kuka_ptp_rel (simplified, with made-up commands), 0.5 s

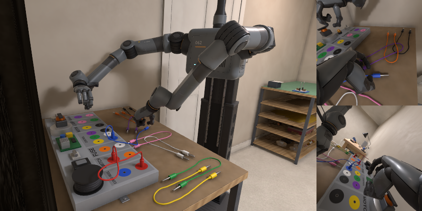R joints 48 74 -87 60 9 64 58, 595 -372 134, 22 46 -86, 40 77 50, 9, tips 17 28 108, 26 64 109, 6 44 75, -13 40 67. L joints 94 13 -125 91 38 0 97, 385 -204 38, -41 -11 -90, -48 87 11, 9, tips 18 -28 108, 26 -64 109, 6 -44 75, -13 -41 67. Torso joints 751. Base. Camera 1086 384 408, -78 -56 -28, -60 80 4

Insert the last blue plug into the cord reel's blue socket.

L: PTP_REL {A1 -2.72, A2 -1.22, A3 -0.16, A4 -1.76, A5 -0.92, A6 -0.20, A7 -1.40}
L: GRIP(9.6)
